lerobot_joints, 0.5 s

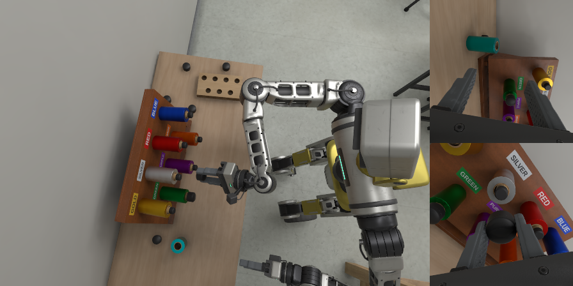R joints 91 13 -89 105 24 -108 34, 542 -40 290, 89 -28 -37, 18 -54 82, 35. L joints -20 52 10 139 30 -40 104, 437 264 194, 91 -26 -31, 24 -28 93, 64. Torso joints 405. Base. Camera 513 81 1228, -3 -23 -97, -99 13 0
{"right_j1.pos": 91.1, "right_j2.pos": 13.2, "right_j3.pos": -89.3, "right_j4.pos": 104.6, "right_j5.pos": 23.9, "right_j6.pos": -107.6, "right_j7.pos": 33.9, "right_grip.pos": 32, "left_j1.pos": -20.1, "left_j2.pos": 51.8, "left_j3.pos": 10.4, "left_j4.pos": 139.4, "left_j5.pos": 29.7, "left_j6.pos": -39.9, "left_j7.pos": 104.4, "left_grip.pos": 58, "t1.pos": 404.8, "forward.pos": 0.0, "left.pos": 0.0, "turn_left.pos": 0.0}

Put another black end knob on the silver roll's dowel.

{"right_j1.pos": 92.1, "right_j2.pos": 10.3, "right_j3.pos": -90.4, "right_j4.pos": 101.8, "right_j5.pos": 21.4, "right_j6.pos": -107.3, "right_j7.pos": 33.4, "right_grip.pos": 21, "left_j1.pos": -20.1, "left_j2.pos": 51.8, "left_j3.pos": 10.3, "left_j4.pos": 139.4, "left_j5.pos": 29.7, "left_j6.pos": -39.8, "left_j7.pos": 104.4, "left_grip.pos": 58, "t1.pos": 404.9, "forward.pos": 0.1, "left.pos": 0.0, "turn_left.pos": 0.0}
